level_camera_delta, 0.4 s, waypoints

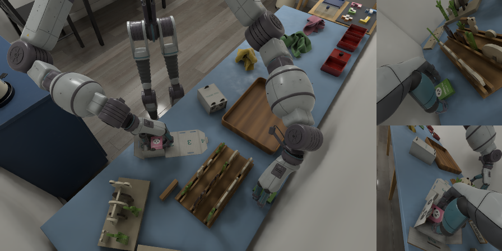R -133 808 451, 1 99 -10, 100 0 9, 47, tips 21 22 153, 30 90 155, 6 90 154. L 290 800 247, 12 99 -10, 68 0 74, 70, tips 22 -13 153, 30 -103 154, 6 -104 154. Base. Camera 1631, 0 83 56, 100 0 0

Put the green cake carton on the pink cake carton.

R500463499501500501508t500495500i500506500m500506500 L500509500500501500500t500500500i500500500m500500500 B500500500
